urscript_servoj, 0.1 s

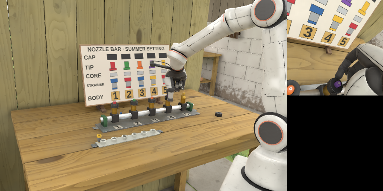R joints 23 8 112 -55 42 62, 568 -297 88, 1 -3 -100, 44 -90 3, 22, tips 21 36 154, 24 94 156, 9 63 90, -14 61 80, -31 59 73. Torso joints 426. Base. Camera 77 825 467, 48 -83 -29, -86 -51 5
servoj([0.3963, 0.1449, 1.9633, -0.9655, 0.7417, 1.0735])
rq_move(214)
set_thumb([0.021, 0.036, 0.154])
set_index([0.024, 0.094, 0.156])
set_middle([0.009, 0.063, 0.090])
set_ring([-0.014, 0.061, 0.080])
set_little([-0.031, 0.059, 0.073])
set_torso([0.426])
set_base([0.000, 0.000, 0.0000])

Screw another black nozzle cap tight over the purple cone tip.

servoj([0.3960, 0.1447, 1.9635, -0.9662, 0.7426, 1.0743])
rq_move(201)
set_thumb([0.023, 0.033, 0.154])
set_index([0.024, 0.101, 0.155])
set_middle([0.009, 0.064, 0.100])
set_ring([-0.014, 0.056, 0.087])
set_little([-0.030, 0.057, 0.082])
